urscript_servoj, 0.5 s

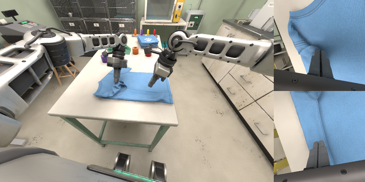R joints 92 22 -93 89 -75 72 -24, 444 12 924, -10 34 -94, 99 -1 -11, 0. L joints 90 23 -105 53 113 -108 -82, 477 207 884, -53 4 -85, 78 -36 -51, 2. Torso joints 366. Base. Head 11 49. Camera 117 15 1236, 65 13 -75, 20 -98 0
servoj([1.6095, 0.3816, -1.6242, 1.5522, -1.3004, 1.2594, -0.4156]) # right
rq_move(254) # right
servoj([1.5743, 0.3988, -1.8284, 0.9246, 1.9693, -1.8810, -1.4233]) # left
rq_move(251) # left
set_torso([0.366])
set_base([0.000, 0.000, 0.0000])
set_head([0.1996, 0.8493])

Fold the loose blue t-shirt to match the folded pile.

servoj([1.5663, 0.2735, -1.6846, 1.6434, -1.5210, 0.9579, -0.1280]) # right
rq_move(243) # right
servoj([1.5747, 0.3980, -1.8285, 0.9233, 1.9694, -1.8823, -1.4235]) # left
